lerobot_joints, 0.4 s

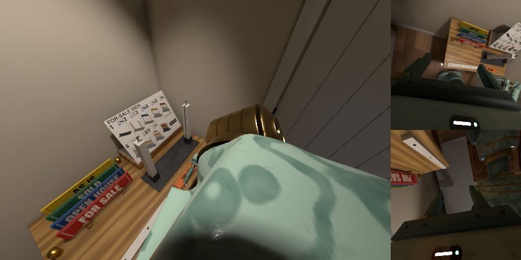R joints -33 13 39 110 146 -132 -52, 166 -300 199, 21 90 -38, -97 22 1, 62. L joints 87 62 -48 129 -124 112 17, 412 220 544, 43 -31 -85, -25 -94 21, 110. Torso joints 395. Base. Head -70 43. Camera 75 -78 738, 25 -69 -68, -94 -34 0
{"right_j1.pos": -32.8, "right_j2.pos": 13.0, "right_j3.pos": 39.4, "right_j4.pos": 109.8, "right_j5.pos": 146.0, "right_j6.pos": -132.2, "right_j7.pos": -51.8, "right_grip.pos": 56, "left_j1.pos": 86.7, "left_j2.pos": 62.4, "left_j3.pos": -48.3, "left_j4.pos": 128.8, "left_j5.pos": -123.7, "left_j6.pos": 111.9, "left_j7.pos": 17.4, "left_grip.pos": 100, "t1.pos": 395.2, "forward.pos": 0.0, "left.pos": 0.0, "turn_left.pos": 0.0, "pan.pos": -70.1, "tilt.pos": 43.0}

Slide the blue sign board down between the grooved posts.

{"right_j1.pos": -32.8, "right_j2.pos": 12.8, "right_j3.pos": 39.3, "right_j4.pos": 110.2, "right_j5.pos": 145.7, "right_j6.pos": -132.1, "right_j7.pos": -51.6, "right_grip.pos": 56, "left_j1.pos": 86.4, "left_j2.pos": 62.9, "left_j3.pos": -48.1, "left_j4.pos": 128.8, "left_j5.pos": -123.3, "left_j6.pos": 111.5, "left_j7.pos": 17.1, "left_grip.pos": 100, "t1.pos": 395.2, "forward.pos": 2.2, "left.pos": 5.2, "turn_left.pos": 1.5, "pan.pos": -70.1, "tilt.pos": 43.0}
